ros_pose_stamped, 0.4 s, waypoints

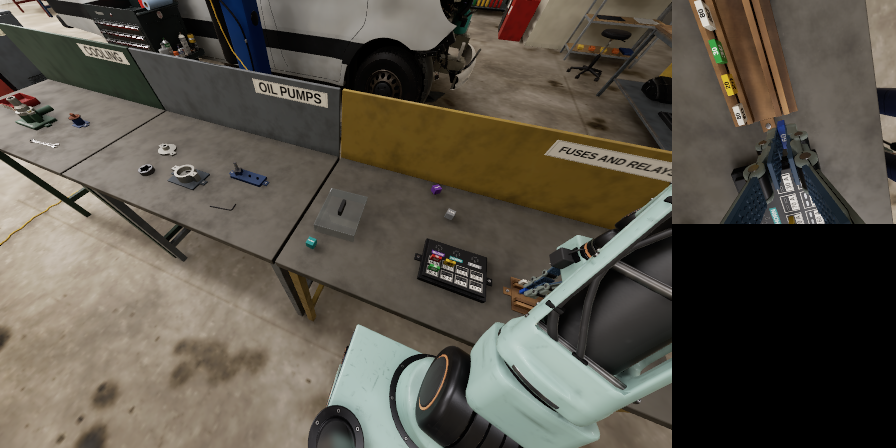R 380 -228 101, 0 0 -100, -100 -1 0, 8. Base. Camera -13 164 677, 53 23 -81, 40 -92 0
pose: {position: {x: 0.3799, y: -0.2282, z: 0.1013}, orientation: {x: 0.712, y: -0.702, z: 0.000, w: 0.003}}
gripper: {position: 0.0075}
base: {forward: 0.0000, left: 0.0000, turn_left: 0.000}

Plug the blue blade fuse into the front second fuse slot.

pose: {position: {x: 0.3776, y: -0.0880, z: 0.0972}, orientation: {x: 0.712, y: -0.702, z: -0.003, w: 0.002}}
gripper: {position: 0.0000}
